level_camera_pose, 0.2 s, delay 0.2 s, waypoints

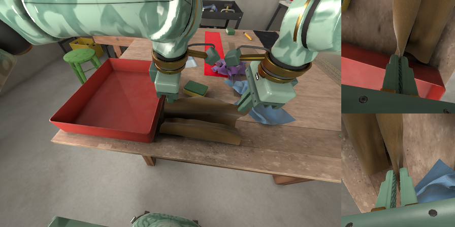R 206 247 222, 3 99 16, 14 -16 98, 8. L 2 246 252, 2 98 18, -15 18 -97, 2. Base. Head 8 52. Camera 364, 0 79 62, 100 0 0
R551562305503599516514484598008 L500562313502598518485518403002 B500500500 E500500

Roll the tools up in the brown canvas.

R551562305503599515514484598007 L500562313502598518485518403001 E501500
